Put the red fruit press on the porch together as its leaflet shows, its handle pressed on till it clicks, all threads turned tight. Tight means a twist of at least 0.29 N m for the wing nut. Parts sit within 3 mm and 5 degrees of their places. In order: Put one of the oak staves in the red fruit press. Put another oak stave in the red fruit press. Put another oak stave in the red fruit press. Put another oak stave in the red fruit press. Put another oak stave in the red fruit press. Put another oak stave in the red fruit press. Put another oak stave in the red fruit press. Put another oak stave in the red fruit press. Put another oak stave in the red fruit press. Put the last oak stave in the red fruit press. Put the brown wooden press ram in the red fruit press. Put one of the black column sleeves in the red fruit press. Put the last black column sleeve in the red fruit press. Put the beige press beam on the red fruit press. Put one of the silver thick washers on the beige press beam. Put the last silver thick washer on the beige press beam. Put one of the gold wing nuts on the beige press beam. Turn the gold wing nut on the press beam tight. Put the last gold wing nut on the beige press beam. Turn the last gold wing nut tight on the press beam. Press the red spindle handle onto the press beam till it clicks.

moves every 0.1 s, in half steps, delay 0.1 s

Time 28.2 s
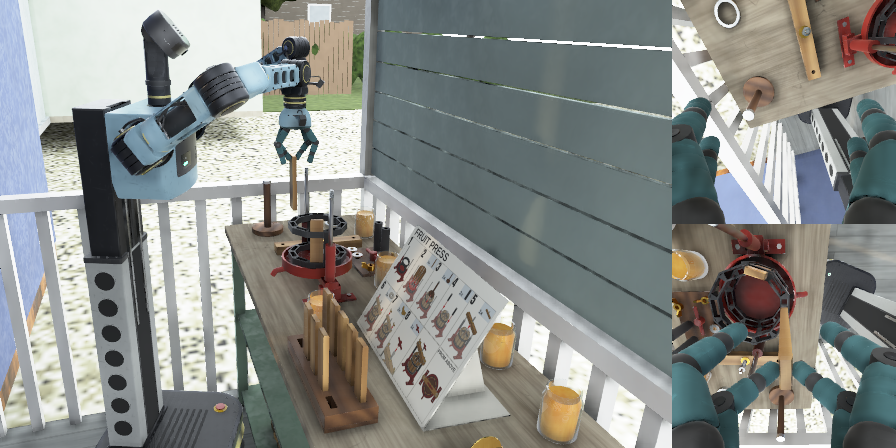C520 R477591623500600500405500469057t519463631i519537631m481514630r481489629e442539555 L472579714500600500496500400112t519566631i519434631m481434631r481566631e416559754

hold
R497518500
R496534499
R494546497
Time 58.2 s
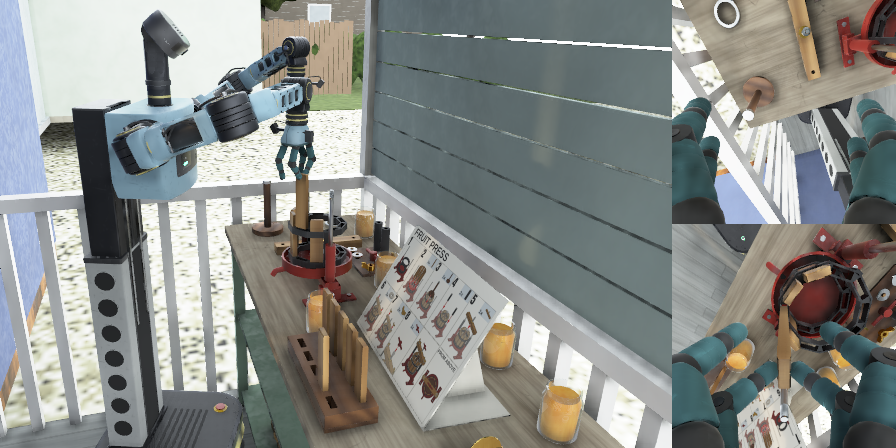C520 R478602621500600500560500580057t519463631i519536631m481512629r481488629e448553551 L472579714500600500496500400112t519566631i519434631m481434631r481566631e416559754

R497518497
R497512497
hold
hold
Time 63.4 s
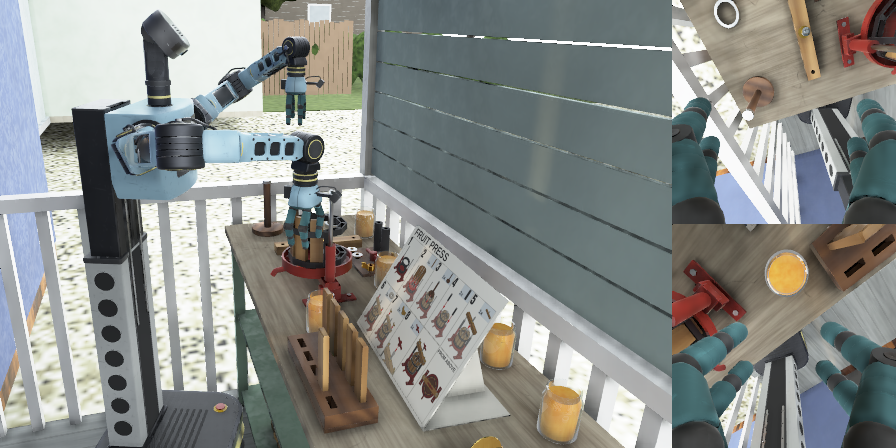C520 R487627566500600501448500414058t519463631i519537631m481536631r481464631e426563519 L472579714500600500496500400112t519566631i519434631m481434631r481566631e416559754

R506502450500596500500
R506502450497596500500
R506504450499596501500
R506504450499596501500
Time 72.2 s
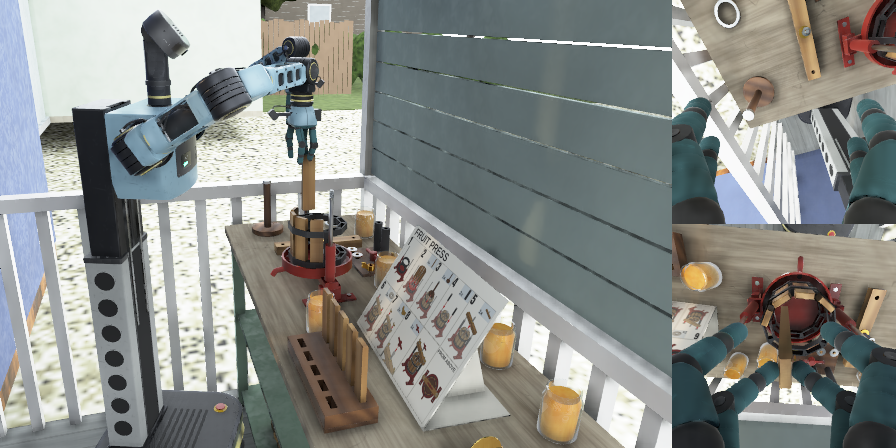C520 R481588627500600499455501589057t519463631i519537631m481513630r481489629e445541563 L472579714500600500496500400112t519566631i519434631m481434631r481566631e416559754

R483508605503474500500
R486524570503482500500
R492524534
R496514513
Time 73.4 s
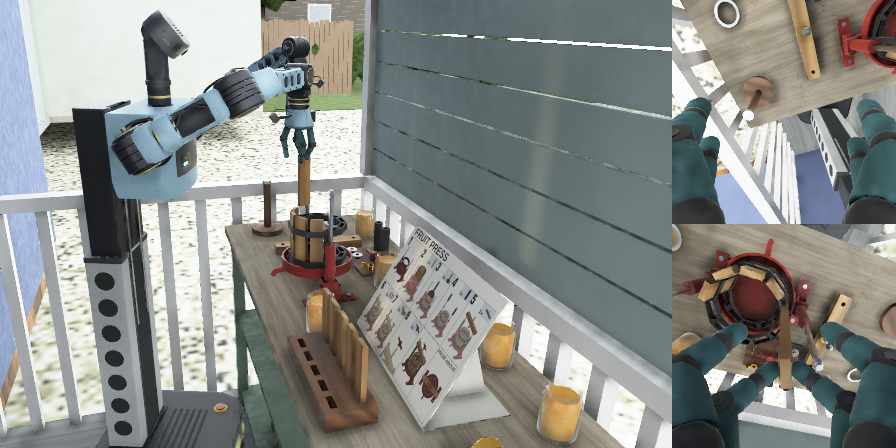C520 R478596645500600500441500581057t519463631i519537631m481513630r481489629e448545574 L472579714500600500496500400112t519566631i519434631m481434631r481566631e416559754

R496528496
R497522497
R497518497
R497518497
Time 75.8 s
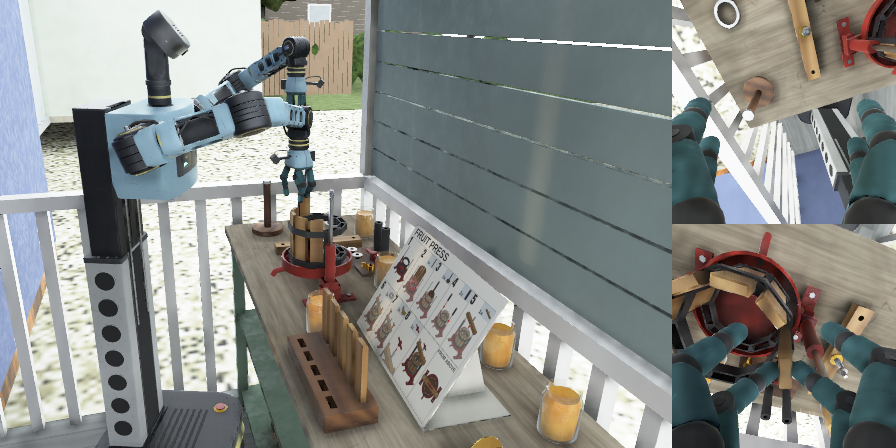C520 R478624644500600500441500581057t519463631i519537631m481513630r481489629e452555573 L472579714500600500496500400112t519566631i519434631m481434631r481566631e416559754

R497546497
R497540497
R497526497
hold
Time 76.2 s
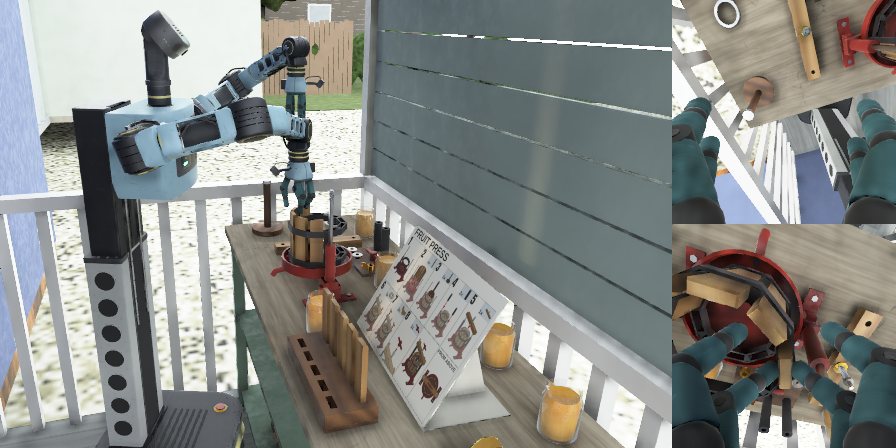C520 R478633644500600500441500581057t519463631i519537631m481513630r481489629e454559574 L472579714500600500496500400112t519566631i519434631m481434631r481566631e416559754

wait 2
Rm500497499r500503499
Rm500501500r500501500
Rt500498500i500502500m500502500r500498500
Rt500495500i500505500m500504500r500496500
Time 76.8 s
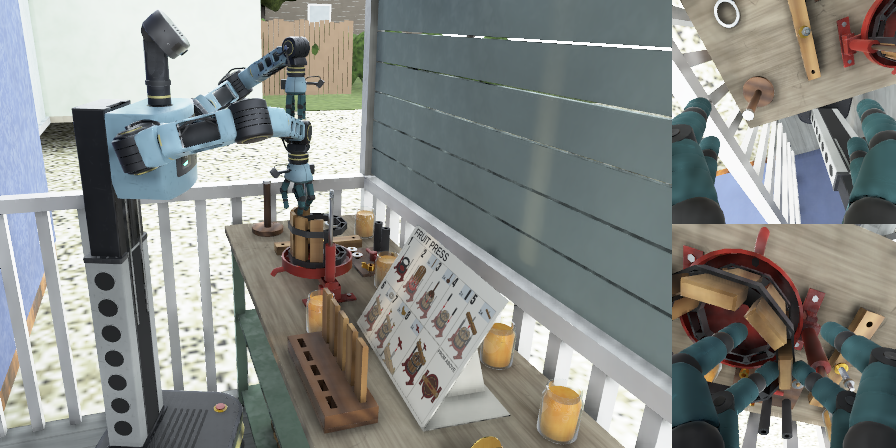C520 R478633644500600500441500581057t519463631i519537631m481514630r481489630e454559574 L472579714500600500496500400112t519566631i519434631m481434631r481566631e416559754

Rt500494500i500506500m500513501r500486501
Rt500499500i500502500m500521501r500476501
Rt500504500i500497500r500479501
R499494499i500495500 L497500494t500494500i500506500m500506500r500494500
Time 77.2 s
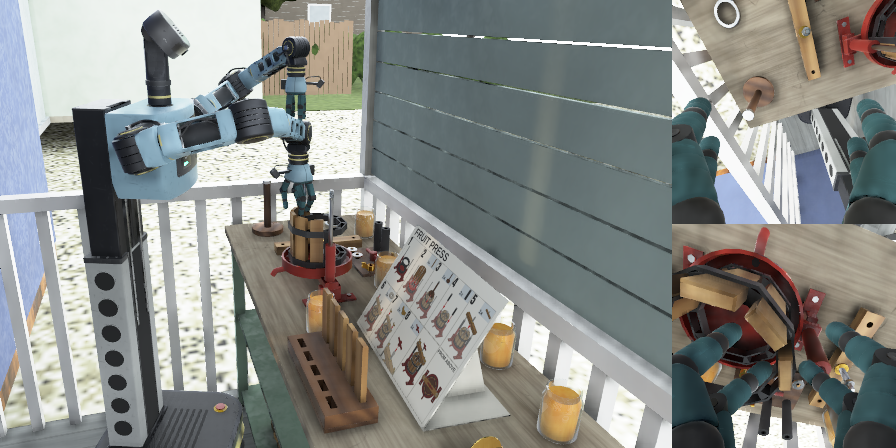C520 R478633644500600500441500581067t519459631i519541631m481524631r481478631e454559574 L472579714500600500496500400112t519566631i519434631m481434631r481566631e416559754

R499474499 L495504476500508500500t500488500i500512500m500512500r500488500
R498452493 L492510451500516500500t500488500i500512500m500512500r500488500
R493428466 L488516417500534500500t500489500i500511500m500511500r500489500
R488416434 L484524389500548500500t500489500i500511500m500511500r500489500
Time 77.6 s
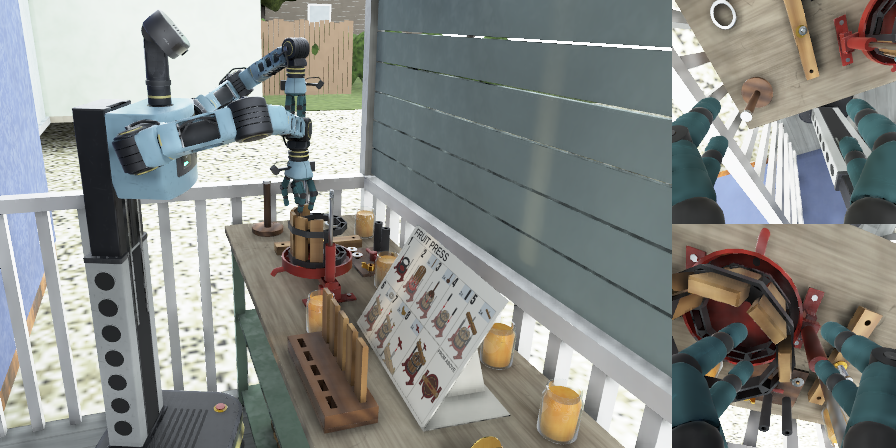C520 R478629644500600500441500581058t519463631i519537632m481536631r481464631e453557573 L472580711500600500492500400096t519556631i519443631m481443631r481557631e417559753

R484418397 L482528368500566500500t500489500i500511500m500511500r500489500e550472465
R482426373 L479530356500578500500t500489500i500511500m500511500r500489500e557468455
R481436360 L480530358499586499500t500491500i500511500m500511500r500489500e562470446
R479438359 L479532362497590500500t500496500i500504500m500504500r500496500e566476439
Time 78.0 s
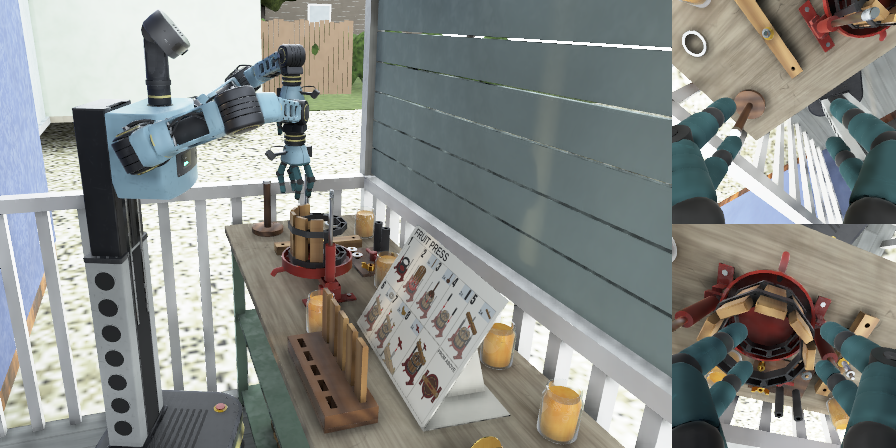C520 R476616630501600501441500581057t519463631i519537632m481536631r481464631e449550558 L469585691500600501458501409071t519543631i519455631m481455631r481545631e426554747

R479438359 L481534366497590500500t500497500i500504500m500504500r500496500e570482432
R479438359 L481540369497590500500t500498500i500503500m500503500r500497500e570486423
R479440359 L481552369497590500500t500492499i500511499m500511499r500489499e570496417
R478440358 L481566375497588500500t500497499i500505499m500505499r500495499e567506415
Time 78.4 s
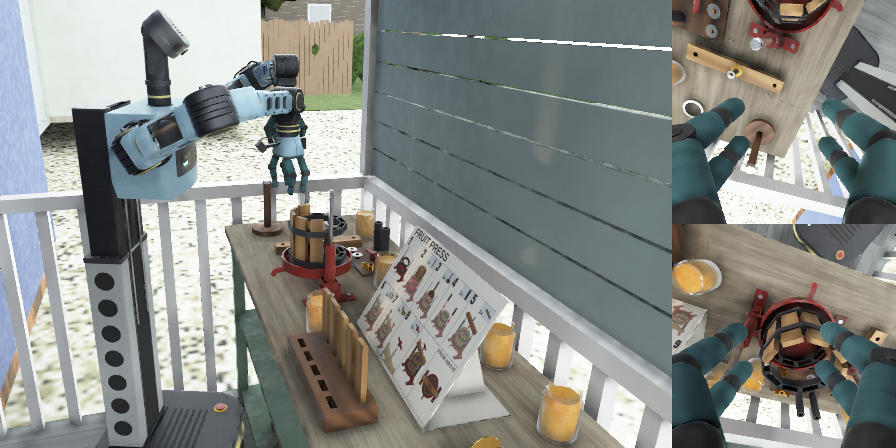C520 R473603602501600501441500581057t519463631i519537632m481536631r481464631e434549532 L466592664500600501414501449059t519537631i519462631m481462631r481538631e441550732

R478440358 L483584393497578500500t500501500i500500499m500500499r500500499
R479440359 L488596417497566500500i500496500m500496500r500504500
R481440360 L490590449497550500500
R481440363e428524451 L494574475497534500500
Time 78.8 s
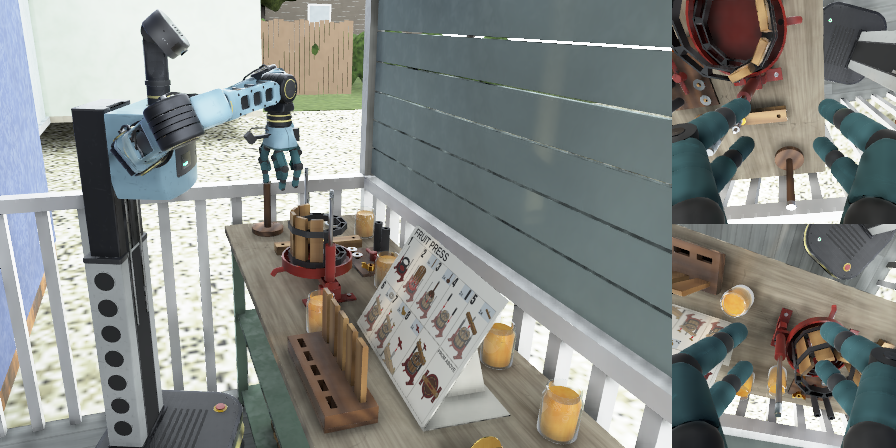C520 R470593577501600501441499581057t519463631i519537632m481536631r481464631e419553518 L464607646500600501400500492055t519536631i519464631m481464631r481536631e450554720

R479440368e435522461 L496544493497518500500
R480444376e445520470 L497520500
R483454399
R487466424
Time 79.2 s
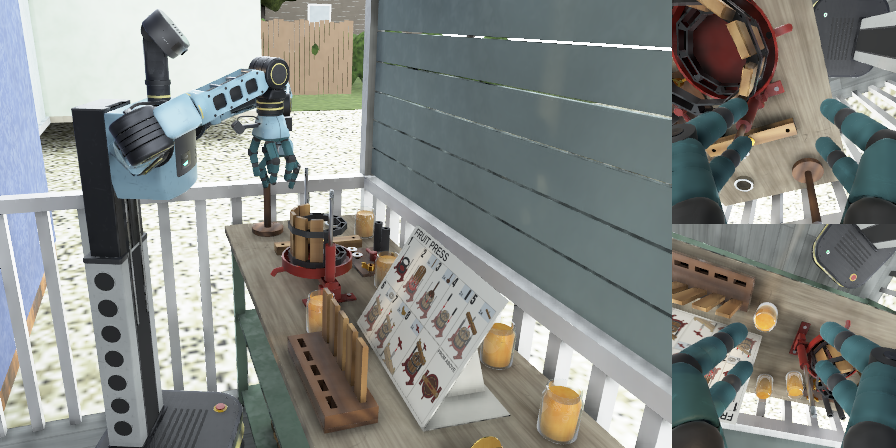C520 R467584557501600501441499581057t519463631i519537632m481536631r481464631e410556513 L464614644500600500400500504057t519537631i519463631m481463631r481537631e452557719

R492480456 L500500503
hold
hold
R499498501
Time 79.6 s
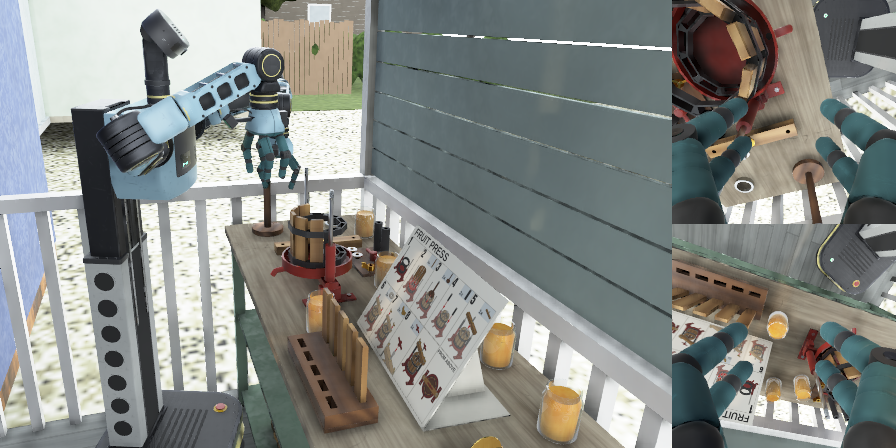C520 R466580546500600501441500581057t519463631i519537632m481536631r481464631e407558511 L464615644500600500400500504057t519537631i519463631m481463631r481537631e452557719

hold
hold
hold
R499498504
R499498507
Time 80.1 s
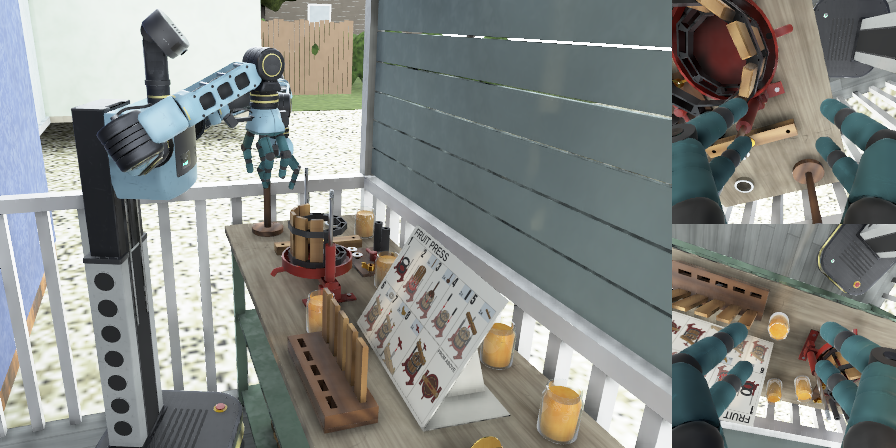C520 R466580546500600500441500581057t519463631i519537632m481536631r481464631e407558511 L464615644500600500400500504057t519537631i519463631m481463631r481537631e452557719

hold
hold
hold
hold
B500499500
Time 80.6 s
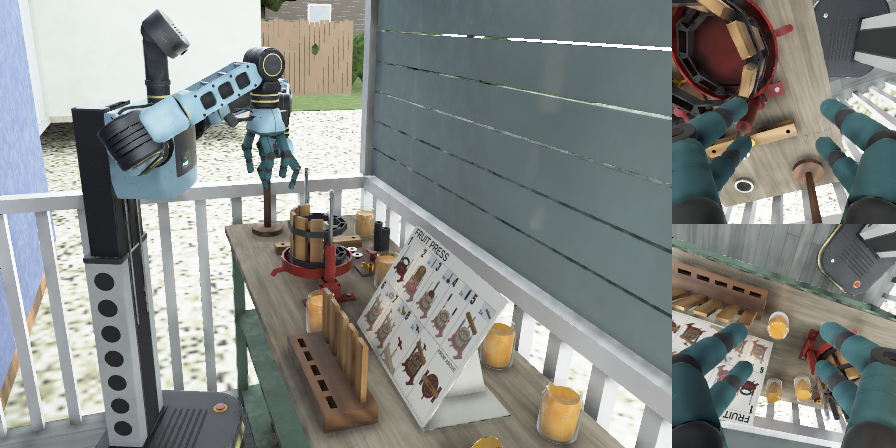C520 R466580547500600500441500581057t519463631i519537632m481536631r481464631e407558511 L464615644500600500400500504057t519537631i519463631m481463631r481537631e452557719

B501495502
B502488504
B504481507
B505476509
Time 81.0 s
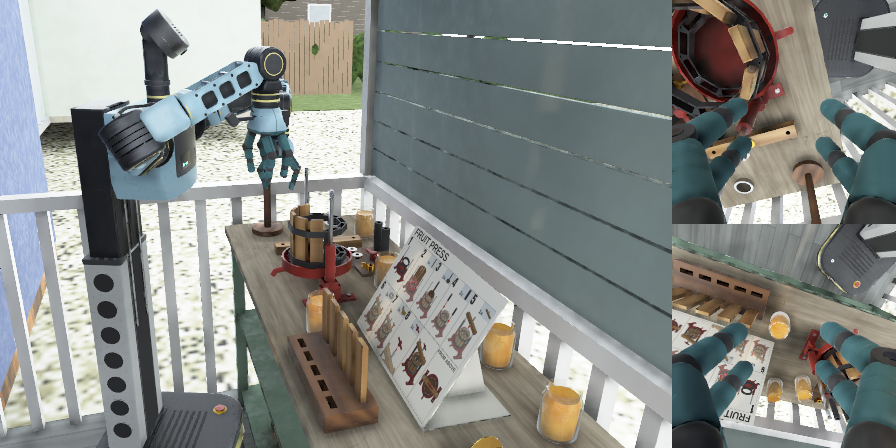C520 R468579544500600500440500580057t519463631i519537632m481536631r481464631e409558507 L464615641500600500400500502057t519537631i519463631m481463631r481537631e451557716

R498502493 B506470511
B507464512
B509459514
B510455516
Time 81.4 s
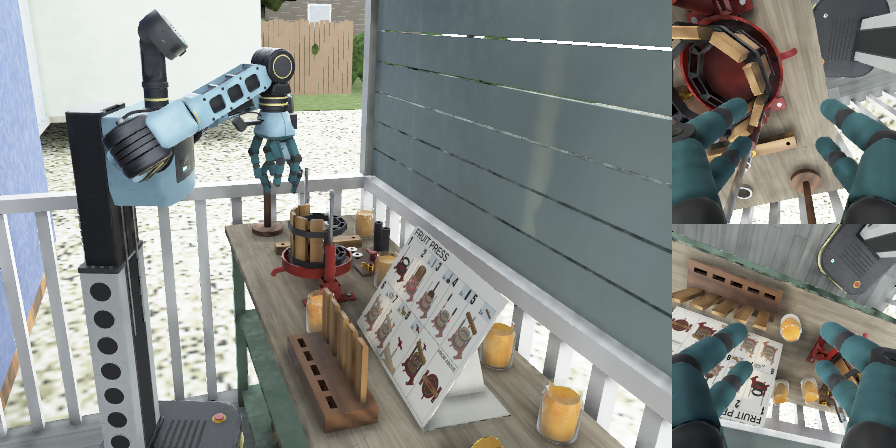C520 R473580532500600500437500578057t519463631i519537632m481536631r481464631e416558493 L467615629500600500400500499057t519537631i519463631m481463631r481537631e451557704

B510450518
B511446520
B512443521
B513440521
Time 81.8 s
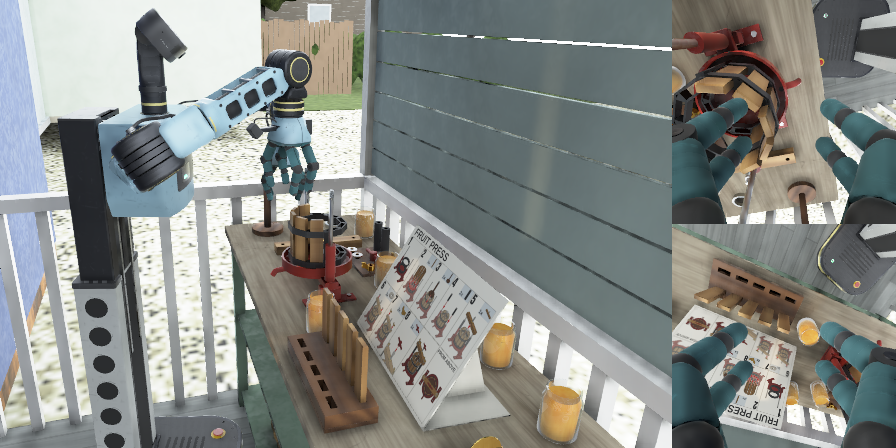C520 R483580515500600500433500574057t519463631i519537632m481536631r481464631e428558473 L471615612500600500400500493057t519537631i519463631m481463631r481537631e451557685

B513437522
B514436523
B514435524
B514434524
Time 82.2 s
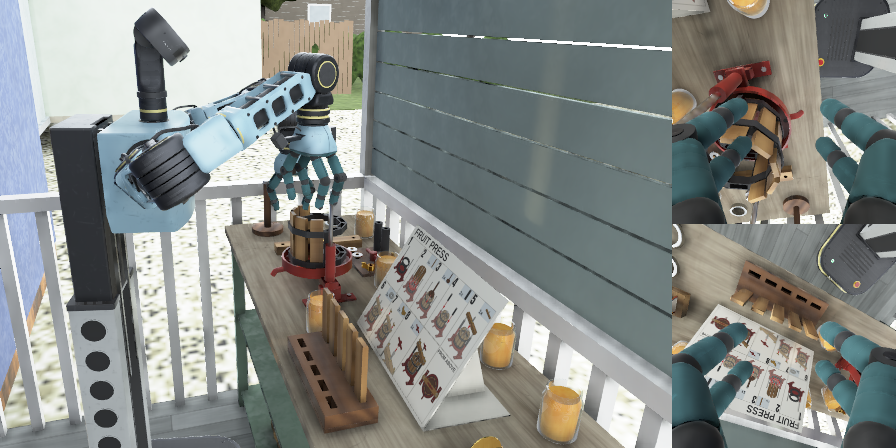C520 R495580498500600500429500570057t519463631i519537632m481536631r481464631e440558456 L477615593500600500401500487057t519537631i519463631m481463631r481537631e452557669

B514434523
B514435523
B514436523
B513438522
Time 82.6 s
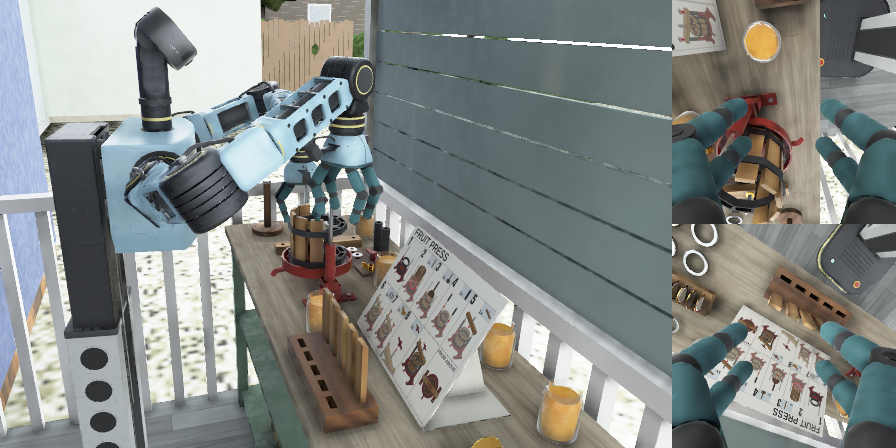C520 R511580476500600500423500564057t519463631i519537632m481536631r481464631e462558428 L486615570500600500402500479057t519537631i519463631m481463631r481537631e455557641

B512441521
B512444520
B511447519
B510451518
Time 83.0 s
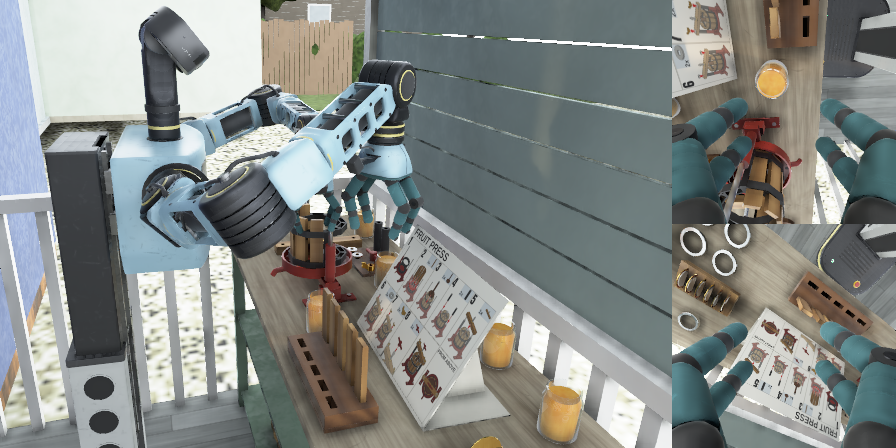C520 R525580460500600500420500560057t519463631i519537632m481536631r481464631e479558409 L494615552500600500404500474057t519537631i519463631m481463631r481537631e459557621

B509455516
B508460514
B507466512
B506472510
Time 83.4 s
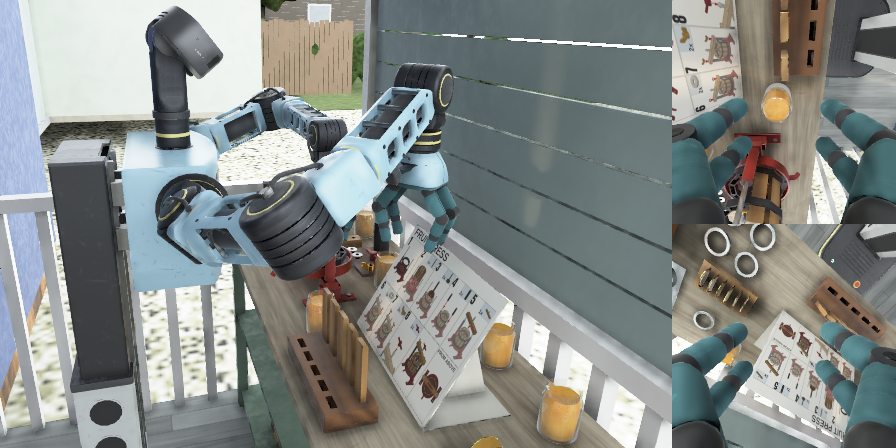C520 R535580449500600500417500556057t519463631i519537632m481536631r481464631e492558396 L500615540500600500405500469057t519537631i519463631m481463631r481537631e463557608

B505477508
B503483506
B502490504
hold
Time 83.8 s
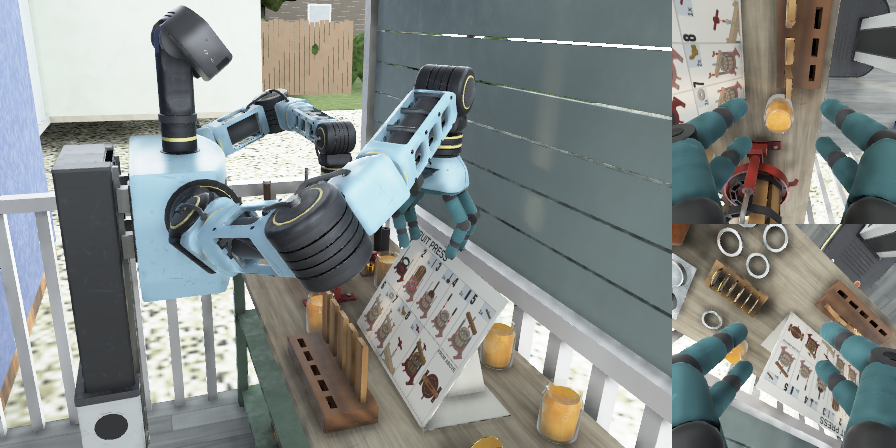C520 R540580445500600500416500554057t519463631i519537632m481536631r481464631e498558391 L503615535500600500405500468057t519537631i519463631m481463631r481537631e464557602

hold
hold
L498518490
L502540477500502500500
